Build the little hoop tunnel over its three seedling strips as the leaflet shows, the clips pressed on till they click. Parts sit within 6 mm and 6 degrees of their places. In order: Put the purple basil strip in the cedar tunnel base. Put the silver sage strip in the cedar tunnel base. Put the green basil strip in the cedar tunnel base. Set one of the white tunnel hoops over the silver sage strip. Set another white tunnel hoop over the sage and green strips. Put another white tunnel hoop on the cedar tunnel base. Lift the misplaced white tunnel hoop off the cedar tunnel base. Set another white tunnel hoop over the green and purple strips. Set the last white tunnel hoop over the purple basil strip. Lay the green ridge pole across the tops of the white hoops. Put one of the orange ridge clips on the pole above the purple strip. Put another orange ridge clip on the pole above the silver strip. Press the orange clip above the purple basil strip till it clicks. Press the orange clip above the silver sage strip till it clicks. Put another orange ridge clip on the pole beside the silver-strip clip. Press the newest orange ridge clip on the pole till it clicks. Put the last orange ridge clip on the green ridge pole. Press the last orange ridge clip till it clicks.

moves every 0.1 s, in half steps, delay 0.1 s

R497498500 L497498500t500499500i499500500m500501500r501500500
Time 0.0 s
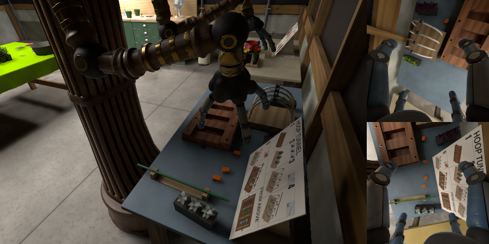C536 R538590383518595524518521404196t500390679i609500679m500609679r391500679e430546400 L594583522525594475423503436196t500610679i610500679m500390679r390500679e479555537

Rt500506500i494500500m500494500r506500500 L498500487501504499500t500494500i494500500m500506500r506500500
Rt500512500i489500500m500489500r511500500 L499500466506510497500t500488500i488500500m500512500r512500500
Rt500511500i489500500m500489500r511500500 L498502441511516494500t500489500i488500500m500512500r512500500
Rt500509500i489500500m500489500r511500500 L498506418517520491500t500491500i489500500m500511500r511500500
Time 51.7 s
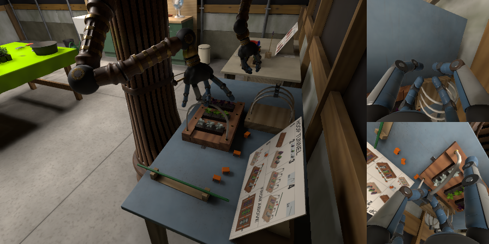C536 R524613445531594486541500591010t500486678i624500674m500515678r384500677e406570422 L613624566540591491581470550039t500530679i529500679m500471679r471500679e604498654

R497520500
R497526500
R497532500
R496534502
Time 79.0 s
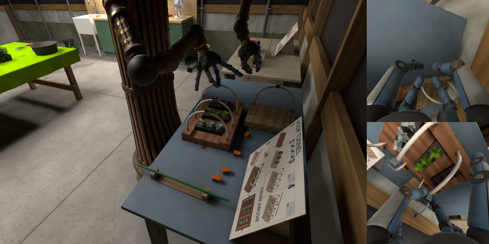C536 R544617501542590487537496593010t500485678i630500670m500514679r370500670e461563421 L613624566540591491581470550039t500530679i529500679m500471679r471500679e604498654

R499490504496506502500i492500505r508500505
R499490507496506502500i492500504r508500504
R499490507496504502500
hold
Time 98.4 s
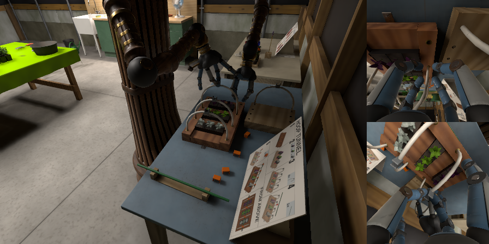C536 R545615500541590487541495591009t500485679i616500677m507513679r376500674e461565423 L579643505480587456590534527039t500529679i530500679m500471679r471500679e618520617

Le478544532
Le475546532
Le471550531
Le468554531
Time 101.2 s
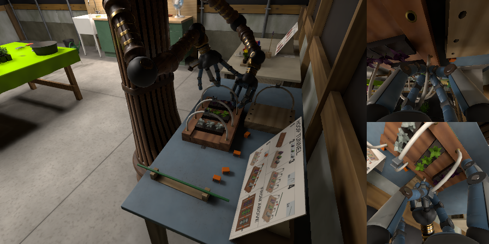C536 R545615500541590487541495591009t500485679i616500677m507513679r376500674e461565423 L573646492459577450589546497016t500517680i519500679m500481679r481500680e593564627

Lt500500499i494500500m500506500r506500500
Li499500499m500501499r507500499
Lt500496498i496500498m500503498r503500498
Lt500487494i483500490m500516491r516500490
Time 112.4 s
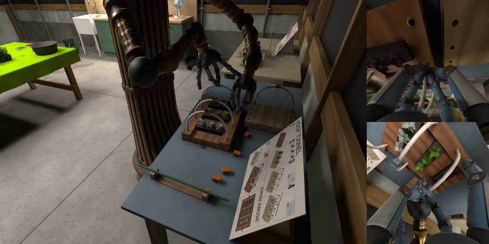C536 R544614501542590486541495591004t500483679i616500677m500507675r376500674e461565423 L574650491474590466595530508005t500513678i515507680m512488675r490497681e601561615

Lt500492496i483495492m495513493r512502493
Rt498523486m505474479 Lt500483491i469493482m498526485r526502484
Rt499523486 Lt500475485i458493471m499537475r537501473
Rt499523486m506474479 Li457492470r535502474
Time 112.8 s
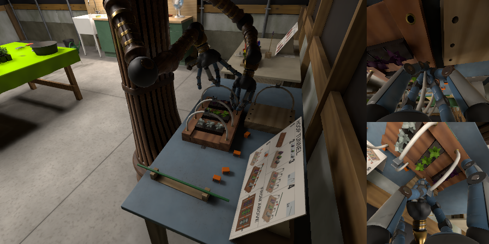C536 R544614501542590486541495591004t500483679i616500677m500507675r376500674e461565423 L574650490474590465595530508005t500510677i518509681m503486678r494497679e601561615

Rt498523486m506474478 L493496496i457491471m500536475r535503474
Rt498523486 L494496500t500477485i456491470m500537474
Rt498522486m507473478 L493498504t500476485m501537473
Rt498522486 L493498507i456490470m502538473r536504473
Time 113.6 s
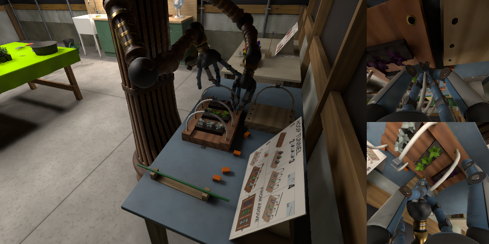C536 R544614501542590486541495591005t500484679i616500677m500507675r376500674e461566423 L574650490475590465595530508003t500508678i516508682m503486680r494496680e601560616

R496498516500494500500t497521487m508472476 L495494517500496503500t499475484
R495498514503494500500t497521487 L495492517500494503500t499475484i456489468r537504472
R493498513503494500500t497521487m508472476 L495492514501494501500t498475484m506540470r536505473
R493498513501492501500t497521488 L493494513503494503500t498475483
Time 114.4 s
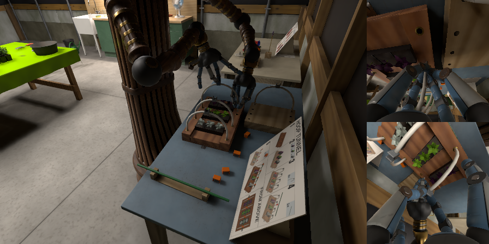C536 R546614505543590488535496594005t500484679i616500677m501508675r376500674e464565424 L576649496477590462594530514003t500508679i515508682m505486680r494496681e598561624

Rt497520488 L490494502506498503500t498475483
Rt497519488m509470474 L489494500504498501500t498476483
R490498505t496519489 Lt498476483i458492469m492528479r538506470
Rt496519489 Lt498476484m491524483r539506470
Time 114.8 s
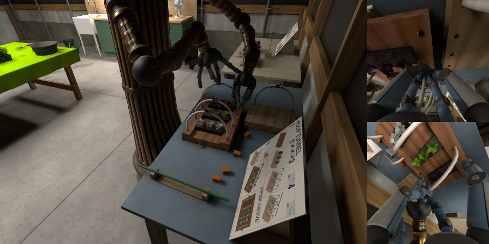C536 R546614506542590489533495594005t500484679i616500677m501508675r376500674e464565424 L576649496477590463594530516000t500507679i514510681m517496674r494495681e598561624

Rt496519489 L487494502500500503500t499482489i469490480m495517488r530504479
R493498504t496519488m509470473 L492496506495500506500t500494496i490496495m497505497r510502494
R494498503t496519489 L497500509489500509500t500501500i502498501m499498501r498501499
R496496502t496519489m509469473 L497500509488500510500t500502500i502498500m499498501r497501499
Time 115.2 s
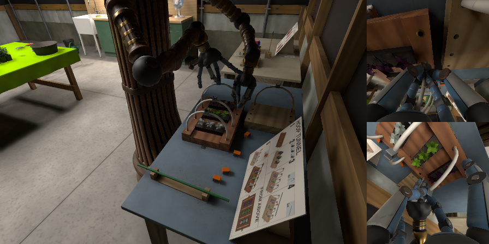C536 R546613506542590490533495594005t500484679i616500677m502508675r376500674e465565424 L577649497476589461594531515000t500507679i513512681m518497673r494494680e597561625

R499496501t496519489 L497498506486500512500t500503500i502496500m497496502r496502499
Rt496519489 L494498503485500510500t500509500i504496498m492488503r491504499
Rt496519489m509469472 L496496502487500507500t500504500i497491498m491490504r497504499
R497496500t495518489 L497496500493500504500t500508500i501492498m484484504r493504500
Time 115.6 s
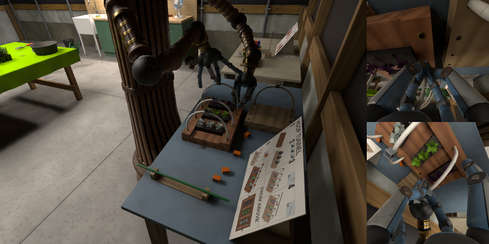C536 R546613506542590490533495594005t500484679i616500677m502508675r376500674e465565424 L576649498469582452591541511003t500513679i518511681m515491675r488496679e593562632

Rt495518489 Lt500510500i506491498m486481503r490502500
Rt495518489 Lt500512500i512493498m488477501r487502500
Rt496518489 L497498500i512493498m494488501
Rt496518489 Li509494498m500500501
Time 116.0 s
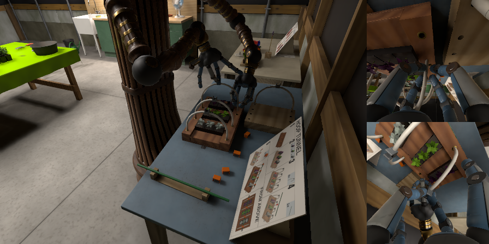C536 R546613506542590490534495594005t500484679i616500677m503508675r376500674e465565424 L576649498468581450590542510032t500523679i524503679m500472678r479499678e592562633

Rt496518489 L497498503m502507500
Rt496519489 L497496509i507494501m502508499
Rt496519489m508469472 L499492516i507495503m501506499
Rt496519489 L501486523503498500500i506495504
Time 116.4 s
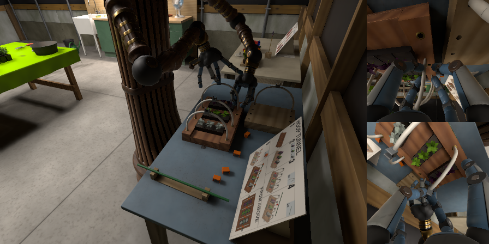C536 R546613506542590490533495594005t500483679i616500677m503507675r376500674e465564424 L577648498468581450590542510035t500527679i527500675m500472679r473500679e593562633

Rt496519489 L505482527504498498500
Rt496519489m507469472 L511478529506500497500i503497503m499501500
Rt496520488 L518472528507500496500i496503500m499499500
Rt496520488 L518468525510500495500i494504500m499499500
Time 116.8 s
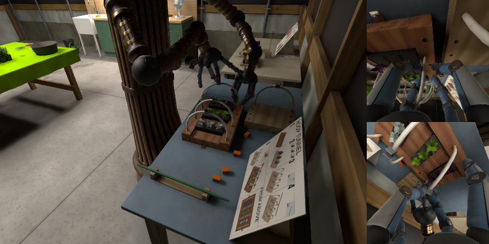C536 R546613506543590491533494594005t500483680i616500677m504507675r376500674e465564424 L579645504470582452591540511033t500527679i533496679m500474679r473500679e593558637

Rt496519488 L516466524510500495500m500504498
Rt496519489 L513466518506500497500m499509496
Rt496519489 L510470512503500497500m498514494
Rt496519489 L502484507
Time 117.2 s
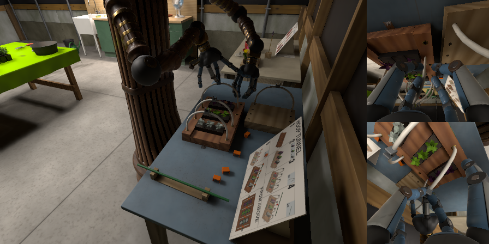C536 R546613506543590491533494594005t500483680i616500677m505507674r376500674e464564424 L582639508473586457592536514037t500527679i527500679m501470680r473500679e596552640

Rt496519489 Lm500501500
Rt496519489 Lm500498501
Rt496519489m505469472
Rt496519489
Rt496519489
R499500501497496500500t496519489
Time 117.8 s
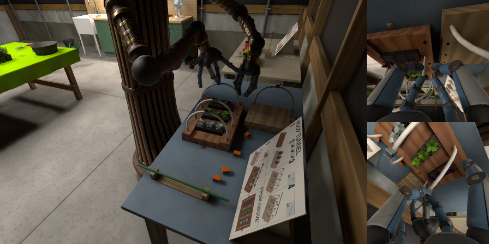C536 R546613506542590491533494594005t500483680i616500677m505507674r376500674e464564424 L583637509473586457592536514033t500527679i527500679m500474679r473500679e597550640

R500500506496494502500t496519489 Lm500499500
R502500507496492502500t496519489
R503498508493490502500t496519489
R503496508493490502500t496519488m505469471
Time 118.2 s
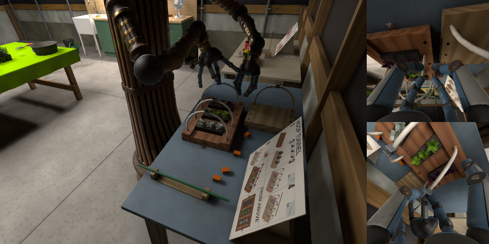C536 R547613507542590490530497595005t500483680i616500677m504507674r376500674e467563424 L583637509473586457592536514034t500527679i527500679m500473679r473500679e597550640

R503496508494490503500t496519488
R504496507494490503500t496519489
R504496507496490504500t497520489 Lm499498502
R504494504499490504500t496520489m506469472 Lm499496502
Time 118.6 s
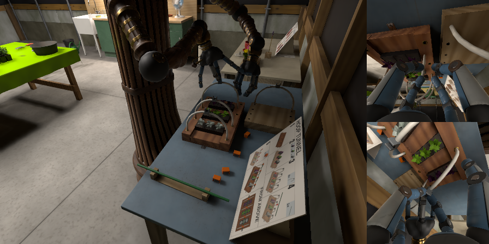C536 R548613508540591488523502597005t500482680i616500677m503507674r376500674e472561425 L583637509473586457592536514032t500527679i527500679m501476677r473500679e597550640

R506494500500492503500t496520489 Lm498495503
R504496498500494503500t497520489 Lm498494503
R503496500t496520489 Lm498493503
R501496501t496520489 Lm497492503
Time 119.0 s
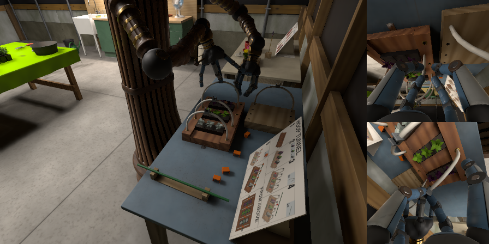C536 R550612508538592489519504598005t500482680i616500677m502506674r376500674e475559425 L583637509473586457592536514030t500527679i527500679m501477677r473500679e597550640

R501498501t496520489 Lm496492503
Rt496520489
Rt496520488 L496498496
Rt496520488 Lm495493503
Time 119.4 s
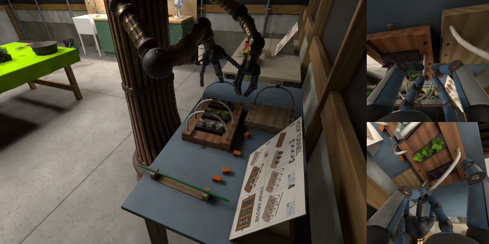C536 R550612508537592489519504598005t500482680i616500677m502506674r376500674e475559425 L583637510473586457592536514033t500527679i527500679m502474678r473500679e597550640

Rt496520488 L500496506500498497500t500502500i502500500m495490503r497500500
Rt496520489 L506492520498496490500m494489503
R496496502t496520489 L511490535498494482500t500502500r498500500
R496490502t496520488 L517488546499492472500
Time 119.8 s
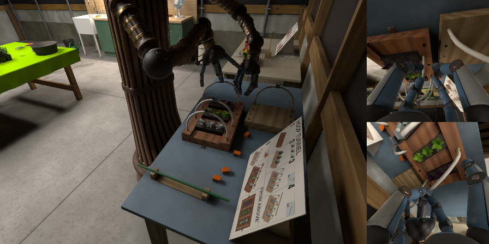C536 R550611508537592489519504598005t500482680i616500677m503506674r376500674e475559425 L585636513480588456594529516044t500529679i529500679m498465681r471500679e594549645

R497486497501500501500t496521488m507469472 L518486550503490467500m498499500
R496486493500506500500t496521487 L517486549506490467500m502504498
R495490490499512501500t496521488e509496503 L517488546509490467500m503506498
R495494487499516501500t496520488m500469473 L520488546515490467500m503506498
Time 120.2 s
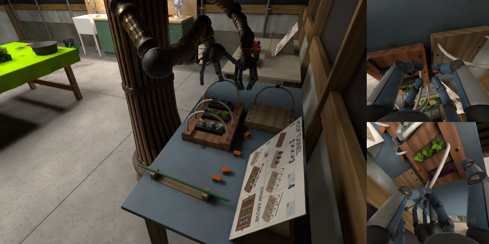C536 R550609508537592489522503598002t500482680i616500677m511503671r376500674e475559425 L590634523502591458597508522044t500529679i529500679m497466680r471500679e589548653

R498496484499520501500t496521488m492477481 L524484556516490468500m502504499
R497498486499522501500t497520488m486486490 L530482570516488471500e480490527
R495498487499522501500t500521486m482499503e512502508 L536480581516488474500e477480536
R495498487497520500500t500512491e521480498 L541478588515490481500e479466543
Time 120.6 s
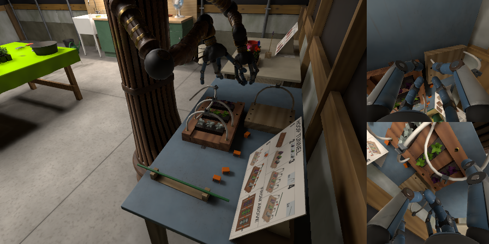C536 R550609504533593483536504593000t500496673i616500677m514485657r377500674e476560427 L598630537525591468594484529039t500529679i529500679m500471679r471500679e584547660

R498498487497518500500t500492507i530500480m487526522r478500483e524470492 L542478586514492485500e483456542
R498498493t500495508m487523521e514482497 L526486554511494491500e494472524
Rt500497506m487521519e504494498
Rm487515514
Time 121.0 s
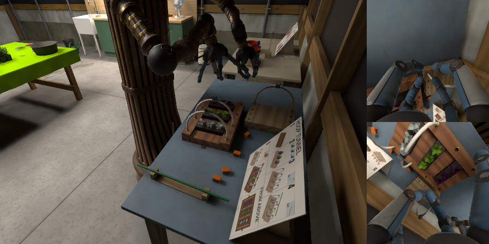C536 R550608502531593478546506589000t500493678i641500661m513493668r363500665e480556426 L605627551535591477591473532039t500529679i529500679m500471679r471500679e579539669

Rt500506498i499500502m487509507r495500496 L496498499500500500500
Rt500503499i497500503m488511508r499500499
Rt500502499i495500505m488513508r499500499
Ri496500503m488511507 L499498501
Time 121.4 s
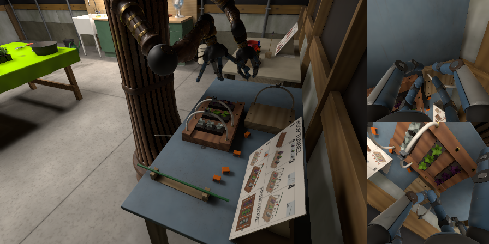C536 R550608502531593478545506589000t500494679i643500661m513495670r360500662e480556426 L605627551535591477591474532039t500529679i529500679m500471679r471500679e579539668

Rt500502498i499500500m488511506r503500502
Rt500501498i499500500r505500503
Rt500501499m489511507r505500504
Rm489511507r505500504
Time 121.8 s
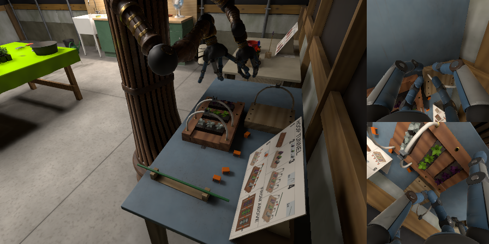C536 R550608502531593478545506589000t500494678i634500667m513496668r364500665e480556426 L605627551535591477591474532039t500529679i529500679m500471679r471500679e579539669

Rt500499500i504500497r504500503
Rt500499500m489511507r503500502
Rm490511507
Rm490512507r501500500
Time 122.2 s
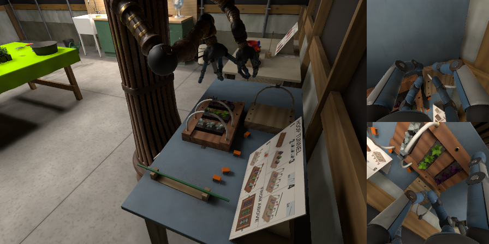C536 R550608502531593478545506589000t500494678i634500667m513496668r368500668e480556426 L605627551535591477591474532039t500529679i529500679m500471679r471500679e579539669

hold
Rt500498501
Rm491509506
Rt500496502i511500490m494514506r485500489
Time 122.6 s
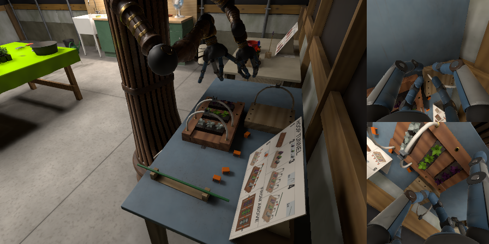C536 R550608502531593478545506589000t500492679i635500667m507505673r369500668e480556426 L605627551535591477591474532039t500529679i529500679m500471679r471500679e579539669

Rm497509504
Rt500499500
Rm499502501
Rt500497500i505500496m498502501
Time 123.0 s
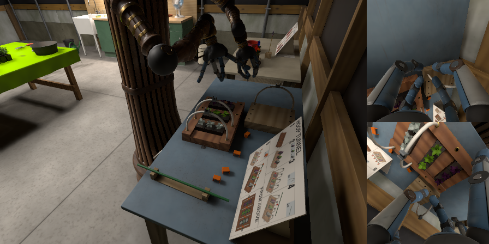C536 R550608502531593478545506589006t500490680i640500663m503515677r355500658e480556426 L605627551535591477591474532039t500529679i529500679m500471679r471500679e579539669

R513500501501500499500t500487500m498507501
R534500502t500486500i505500496m499508500
R561502502506498497500t500491499i504500497m499506500
R585504503511496494500
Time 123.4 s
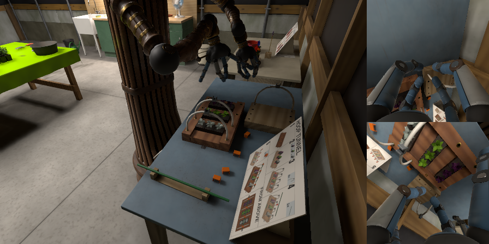C536 R555609503531593479545504589024t500478680i644500659m501521678r354500658e481556427 L605627551535591477591473532039t500529679i529500679m500471679r471500679e579539669

R596506503515496490500m499500501
R598506501519496485500t500501500
R598504501519496485500
R599504503515496487500e519496512
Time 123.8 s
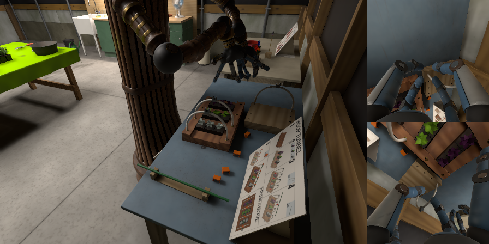C536 R577611503538592491543491590026t500477679i645500659m500523679r354500658e484556429 L605627551535591477591474532039t500529679i529500679m500471679r471500679e579539668

R601504504e545484526
R603504504497500497500e566474540
R603504507492500503500e584464557
R604502510487502507500
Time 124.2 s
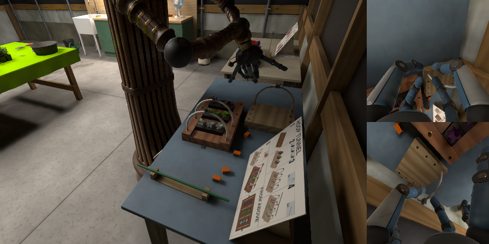C536 R600612504539592494542488590025t500478679i645500659m500522679r354500658e494553435 L605627551535591478591473532039t500529679i529500679m500471679r471500679e579539668

R602502508489502509500
R599502505489502509500
R585500503492502506500
R567498502
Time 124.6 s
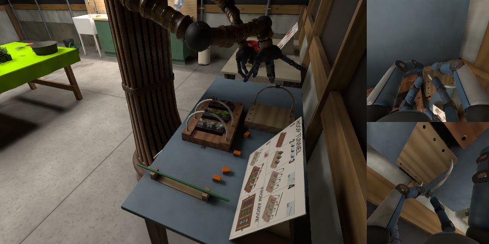C536 R622614505531594486544499590025t500478679i645500659m500522679r354500658e513543452 L606627551535591477591474532039t500529679i529500679m500471679r471500679e579539668

R538498500
R511498500
hold
hold
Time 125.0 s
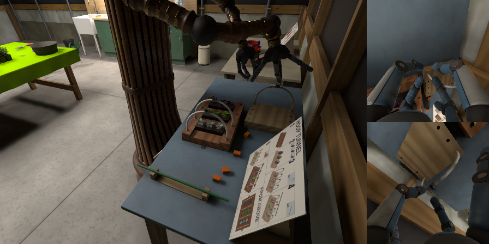C536 R629614505531594485544500590025t500478679i645500659m500522679r354500658e519540460 L605627551535591477591474532039t500529679i529500679m500471679r471500679e579539668

R496498502500500500500
hold
R499504504
R503520508499498501500
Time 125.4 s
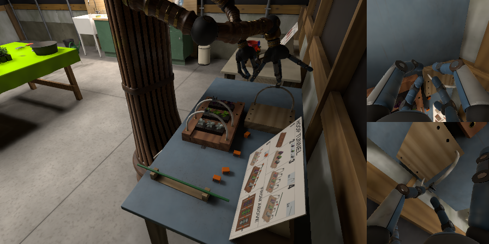C536 R629614505531594485544500590025t500478679i645500659m500522679r354500658e519540460 L605627551535591477591474532039t500529679i529500679m500471679r471500679e579539668

R503534511497496503500e517500532
R502540507497498503500
R499536501t500505500m500496500
R496530499m500495500
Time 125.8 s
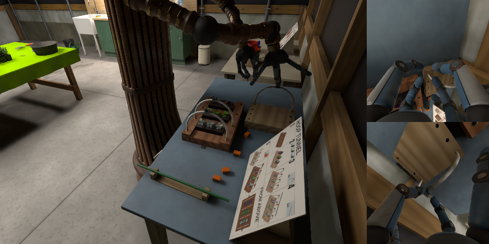C536 R631622507529594484543502590025t500478679i645500659m500522679r354500658e521541464 L605627551535591477591474532039t500529679i529500679m500471679r471500679e579539668

R496518499t500506500m500495500 L496498499
Rt500501500m500495500
R496500502t500500499m500495500
Rm500495500
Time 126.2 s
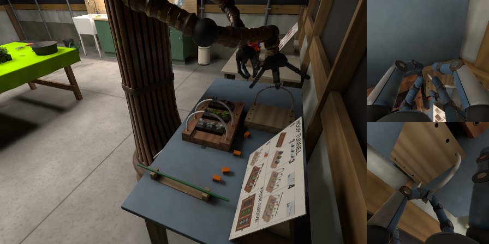C536 R630625507529594484543502590015t500482680i645500659m500517679r354500658e520543466 L605627551535591477591474532039t500529679i529500679m500471679r471500679e579539668

Rm500494499
Rt500509496i499500500m500490494r501500501
Rt500518490i496500503m500479485r505500504
Rt500526484i493500506m500469476r508500506
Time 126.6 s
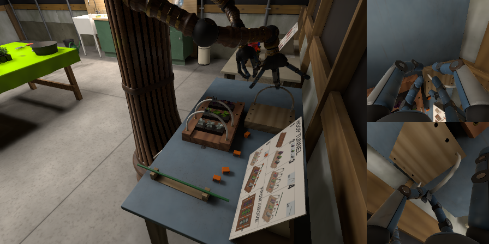C536 R630626507529594484543502590012t500482679i643500660m500513679r354500658e520543466 L605627551535591477591474532039t500529679i529500679m500471679r471500679e579539668

Ri493500505m500468476r508500506
R496496502t500523485i494500504r508500506
R496494502i495500504r508500506
Ri492500505r508500505
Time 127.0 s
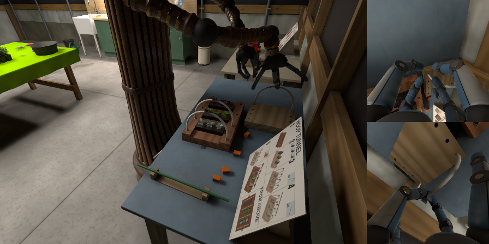C536 R630626507529594484543502590010t500484678i633500668m500513678r364500666e520543466 L605627551535591477591474532039t500529679i529500679m500471679r471500679e579539668

Ri492500505r508500505
Ri495500503r508500505
Ri495500503r508500505
R497486500i496500502r509500505
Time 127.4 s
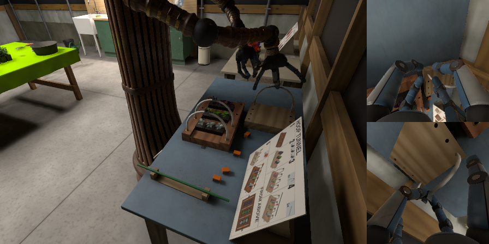C536 R630625507529594484543502590010t500484678i626500673m501513678r374500672e520543466 L605627551535591477591474532039t500529679i529500679m500471679r471500679e579539668

R497472500
R497450500
R494432500i497500501r504500501
R483414498e508462477
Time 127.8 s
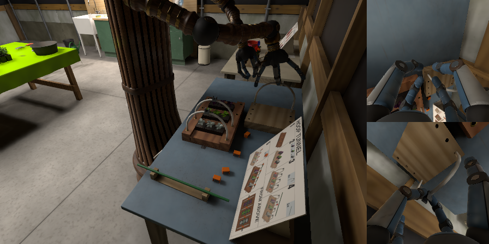C536 R630618507529594484543502590010t500484678i622500675m501513678r382500676e521541464 L605627551535591477591474532039t500529679i529500679m500471679r471500679e579539668

R466408498i497500501r502500501
R440418493t500522486i496500501
R415440491
R399460490501498501500
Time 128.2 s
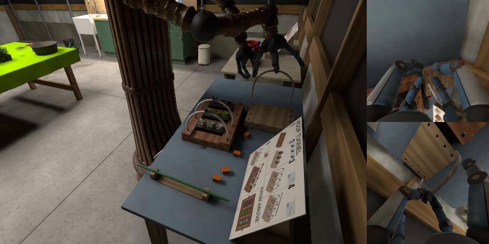C536 R621600506530594484543502590010t500484678i616500676m501513678r384500677e519535455 L605627551534591477591474532039t500529679i529500679m500471679r471500679e579539668

R391476491e456512439
R388490491
R388494491
R388498491500500503500
